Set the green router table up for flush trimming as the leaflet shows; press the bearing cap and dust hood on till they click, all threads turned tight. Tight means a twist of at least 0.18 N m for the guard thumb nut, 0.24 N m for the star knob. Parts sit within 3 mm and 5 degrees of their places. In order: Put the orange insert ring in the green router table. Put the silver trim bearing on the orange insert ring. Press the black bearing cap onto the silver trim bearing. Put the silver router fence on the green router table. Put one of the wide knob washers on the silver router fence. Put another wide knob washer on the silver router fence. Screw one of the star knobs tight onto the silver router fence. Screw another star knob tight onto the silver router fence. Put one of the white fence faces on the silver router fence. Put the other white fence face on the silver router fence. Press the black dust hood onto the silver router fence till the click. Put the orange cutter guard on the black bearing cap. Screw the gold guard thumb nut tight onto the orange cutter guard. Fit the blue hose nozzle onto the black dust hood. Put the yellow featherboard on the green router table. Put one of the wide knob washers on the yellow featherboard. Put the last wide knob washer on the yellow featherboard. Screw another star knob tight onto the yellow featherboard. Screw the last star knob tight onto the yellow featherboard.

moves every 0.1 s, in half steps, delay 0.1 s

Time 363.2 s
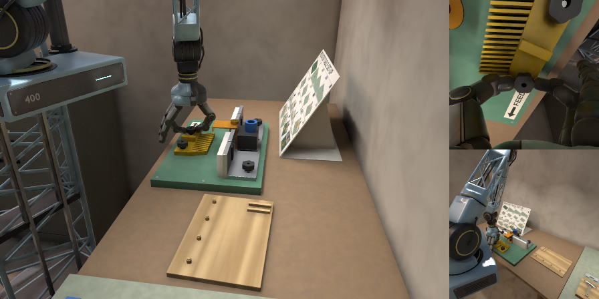C526 R472618527500600501402500480027t500474657i530597675m500524659r470597676e470442481

hold
hold
R500500500500506500500
R500500500500510500500
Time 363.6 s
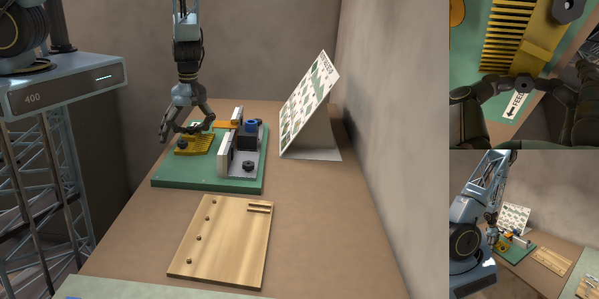C526 R472618527500600501402500479027t500474657i530596676m500524659r470597676e470442481

hold
hold
hold
R500500500500504500500t500508496m500486494
Rt500499500m500499500
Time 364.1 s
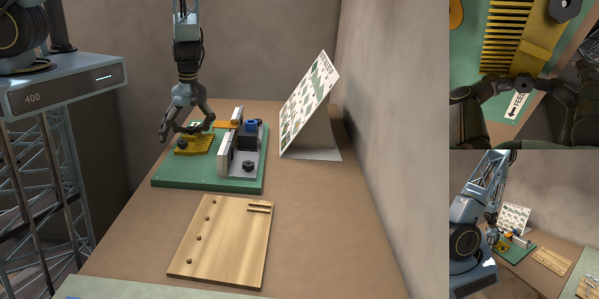C526 R472618527500600501402500482027t500474657i530596676m500524659r470597676e470442481

Rm500500501
R500500500m500501500
Rt500499500
Rm500500499
Rt500495500i500502499m500504499r500502499
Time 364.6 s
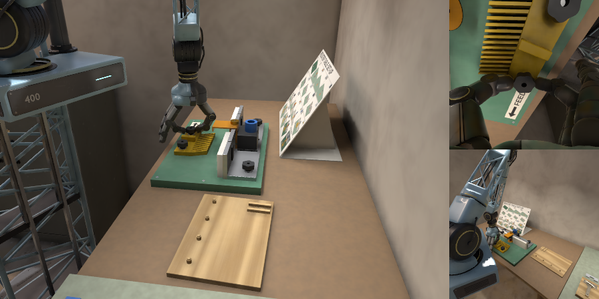C526 R472618527500600501401500483032t500471657i530596676m500527660r470597676e470442481

Rt500494501i500515492m500505500r500514492
Rt500494500i500517490m500506500r500517490
Rt500498500i500516490m500502500r500516490
Ri500513490r500512491
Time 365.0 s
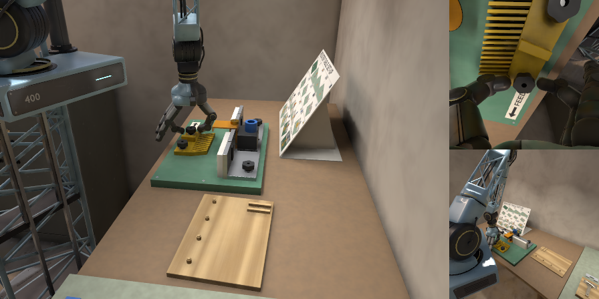C526 R472618527500600501401500484042t500466658i530609669m500532660r470611668e470442481

Ri500512490m500499500r500509492
Ri500510492r500508493
Rr500506495
R498498499r500504497
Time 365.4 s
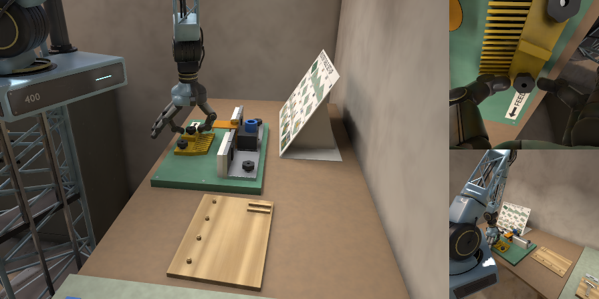C526 R472618527500600501401500484042t500466657i530623658m500531660r470622659e470442481

R498494499
R500486500
R500476500
R500464500
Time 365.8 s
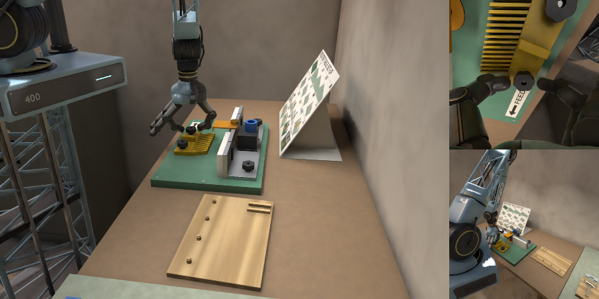C526 R472616527500600501401500484042t500466657i530624657m500531660r470625657e469441480

R500452500
R500438500
R498430499
R498428499
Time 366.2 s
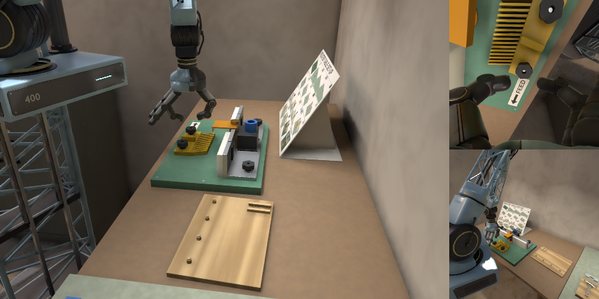C526 R472604527500600501401500484041t500466657i530624657m500531660r470625657e463434474

R500430500500500500500
R500436500
R500448500
R500462500
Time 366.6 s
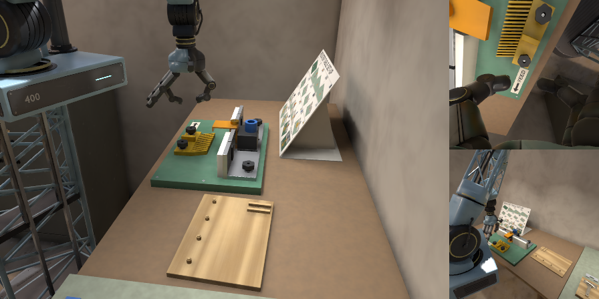C526 R472590527501600501401501484041t500466657i530624657m500531660r470625657e454426465

R500476500
R500486500
hold
hold
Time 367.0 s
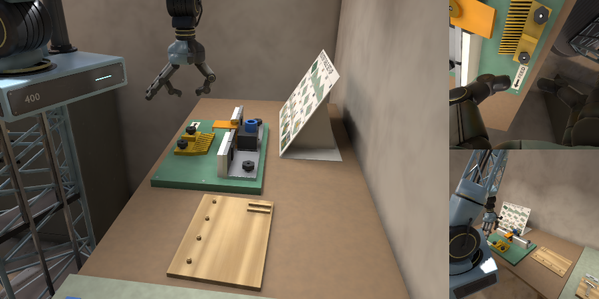C526 R472585527500600501401500484041t500466657i530624657m500531660r470625657e450423461

hold
hold
hold
hold
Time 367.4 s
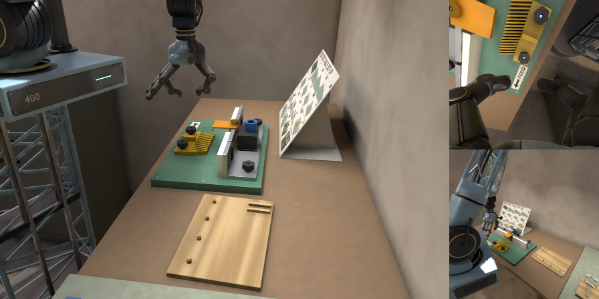C526 R472585527500600501401500484041t500466657i530624657m500531660r470625657e450423461

hold
hold
hold
hold
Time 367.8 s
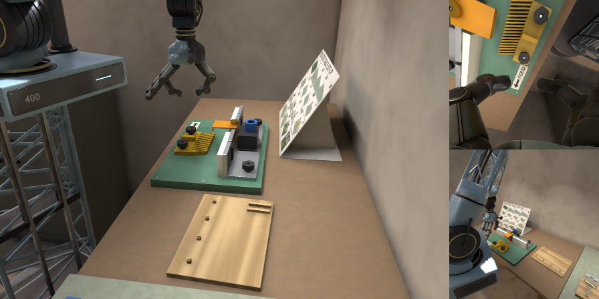C526 R472585527500600501401500484041t500466657i530624657m500531660r470625657e450423461

done
